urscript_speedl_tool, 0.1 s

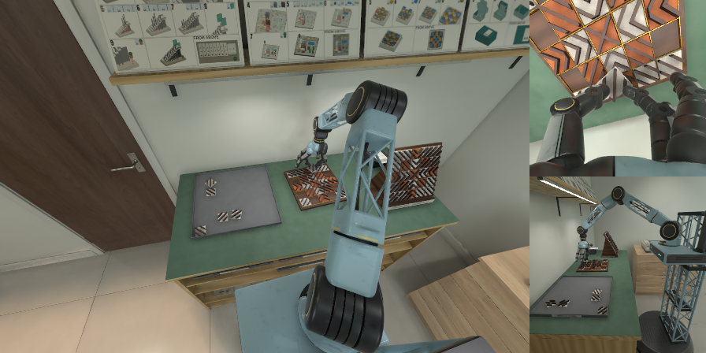R 295 821 867, 0 100 0, -98 0 20, 21, tips 0 -26 176, 30 94 176, 0 19 179, -30 95 176. Base. Head -14 47. Camera 920, 0 73 68, 100 0 0

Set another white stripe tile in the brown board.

speedl(in_tool([-0.049, -0.195, 0.011, 0.08, -0.03, 0.63]), a=5)
rq_move(245)
set_thumb([0.000, 0.000, 0.000])
set_index([0.000, 0.000, 0.000])
set_middle([0.000, 0.000, 0.000])
set_ring([0.000, 0.000, 0.000])
set_base([0.000, 0.000, 0.00])
set_head([0.00, 0.00])
